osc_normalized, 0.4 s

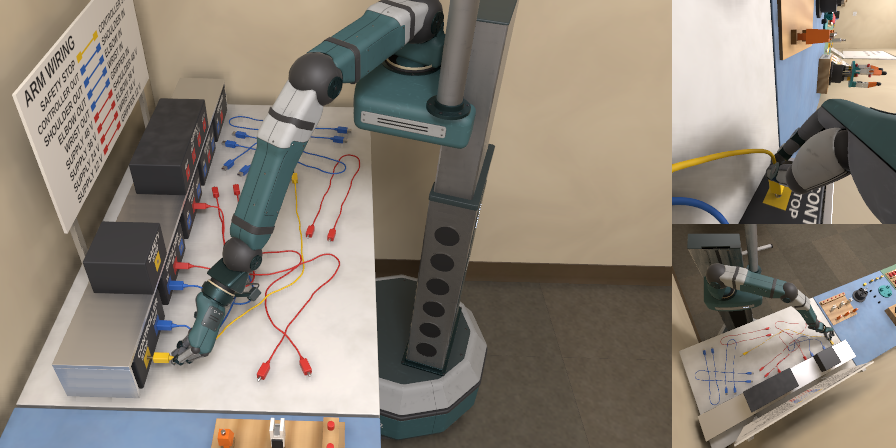R 319 697 836, 65 30 -70, -41 91 1, 0, tips 15 38 124, 17 52 126, 6 43 69. Base. Camera -196 1273 1814, 24 -71 -66, -94 -33 1

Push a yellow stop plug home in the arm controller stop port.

[0.049, 0.008, 0.011, 0.004, -0.005, -0.008, 0.99, -0.005, -0.022, 0.015, -0.004, 0.025, 0.018, 0.000, 0.000, -0.017, -0.001, 0.000, 0.001]
